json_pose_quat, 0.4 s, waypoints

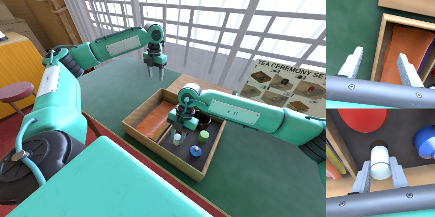R 374 143 73, -30 -2 -95, -1 -100 2, 31. L 576 396 189, 0 0 -100, -1 -100 0, 60. Base. Camera 122 47 531, 58 38 -72, 55 -83 0
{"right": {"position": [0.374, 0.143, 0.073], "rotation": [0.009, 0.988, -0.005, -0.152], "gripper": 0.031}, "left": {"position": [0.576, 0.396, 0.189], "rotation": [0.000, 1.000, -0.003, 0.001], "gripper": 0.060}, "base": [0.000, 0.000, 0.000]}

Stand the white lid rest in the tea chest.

{"right": {"position": [0.375, 0.142, 0.067], "gripper": 0.024}, "left": {"position": [0.576, 0.397, 0.189]}, "base": [0.000, 0.000, -0.001]}
